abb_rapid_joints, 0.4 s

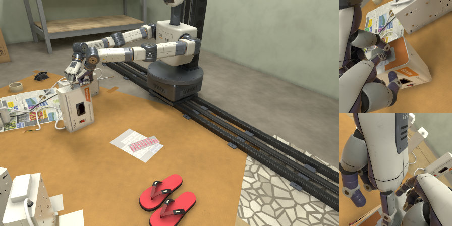R joints 82 -2 -60 25 71 -55 -18, 791 -3 310, 5 4 -100, 79 61 7, 47, tips 15 4 123, 15 90 124, 6 44 74, -10 40 66, -21 39 60. L joints 91 1 -92 19 109 -73 -47, 733 71 308, -10 20 -97, -44 87 22, 0, tips 33 -78 95, 26 -139 101, 5 -40 64, -10 -38 59, -22 -38 55. Torso joints 17. Base. Camera 1153 1301 962, -55 -63 -55, -78 62 7
T_ROB_R: MoveAbsJ [82.1,-1.7,-60.2,24.9,71.3,-55.5,-18.1], vmax, fine, tool0;
T_ROB_R: g_MoveTo 47.4;
T_ROB_R: Set_thumb [14.7,4.2,123.4];
T_ROB_R: Set_index [14.8,89.5,124.0];
T_ROB_R: Set_middle [6.1,43.7,74.4];
T_ROB_R: Set_ring [-9.7,39.8,65.5];
T_ROB_R: Set_little [-21.5,39.2,59.6];
T_ROB_L: MoveAbsJ [90.6,1.0,-91.5,19.2,109.1,-73.3,-47.3], vmax, fine, tool0;
T_ROB_L: g_MoveTo 0.0;
T_ROB_L: Set_thumb [32.8,-77.7,94.9];
T_ROB_L: Set_index [26.0,-139.3,101.0];
T_ROB_L: Set_middle [5.1,-40.1,64.4];
T_ROB_L: Set_ring [-10.0,-38.0,58.7];
T_ROB_L: Set_little [-22.2,-37.5,54.7];
Set_torso [17.3];
Set_base [0.0,0.0,0.0];

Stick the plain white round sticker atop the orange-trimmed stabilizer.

T_ROB_R: g_MoveTo 47.2;
T_ROB_R: Set_thumb [13.7,4.2,123.4];
T_ROB_R: Set_index [14.8,89.2,124.7];
T_ROB_R: Set_middle [6.1,43.1,74.0];
T_ROB_R: Set_ring [-9.8,39.5,65.0];
T_ROB_R: Set_little [-21.3,39.5,59.4];
T_ROB_L: Set_thumb [32.7,-78.1,94.1];
T_ROB_L: Set_index [27.2,-145.0,94.0];
T_ROB_L: Set_middle [5.2,-39.3,64.6];
T_ROB_L: Set_ring [-10.1,-38.0,58.5];
T_ROB_L: Set_little [-22.0,-37.5,54.7];
